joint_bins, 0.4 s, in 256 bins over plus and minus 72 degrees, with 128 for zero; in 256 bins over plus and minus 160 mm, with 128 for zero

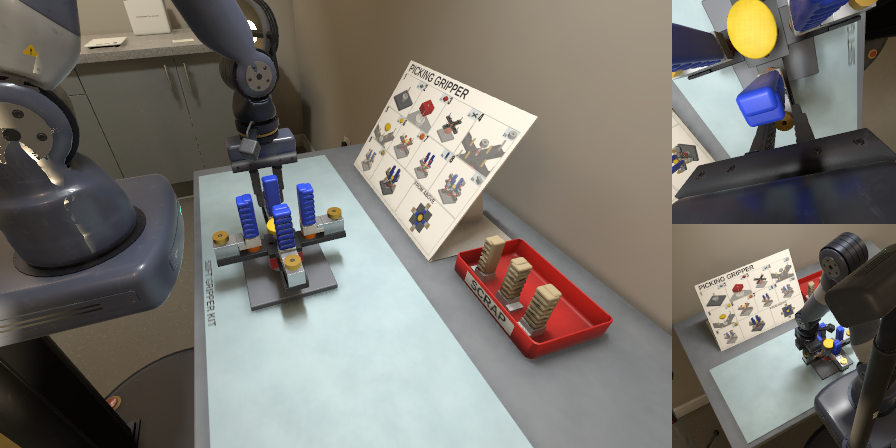R joints -17 33 122 0 25 -74, 335 86 115, 0 0 -100, -100 -1 0, 25. Torso joints 538. Base. Camera 293 -478 466, 23 76 -61, 95 -31 -3

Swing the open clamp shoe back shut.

128 129 128 128 127 128 0 128 128 128 128
